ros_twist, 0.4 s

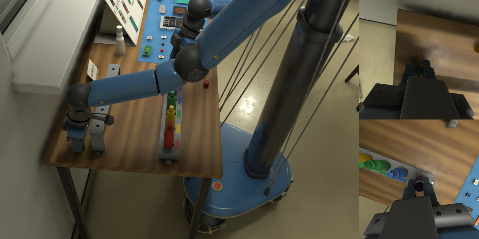R 334 12 142, 30 17 -94, 51 -86 0, 21. L 623 316 22, 17 0 -98, 0 -100 0, 21. Base. Camera 336 959 891, -3 -67 -74, -100 -4 8

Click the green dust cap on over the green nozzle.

right_twist: {linear: {x: -0.002, y: 0.000, z: -0.005}, angular: {x: 0.00, y: 0.00, z: 0.00}}
right_gripper: {position: 0.034}
left_twist: {linear: {x: 0.018, y: -0.001, z: 0.012}, angular: {x: 0.00, y: -0.17, z: 0.00}}
left_gripper: {position: 0.000}
cmd_vel: {linear: {x: 0.000, y: 0.000}, angular: {z: 0.000}}
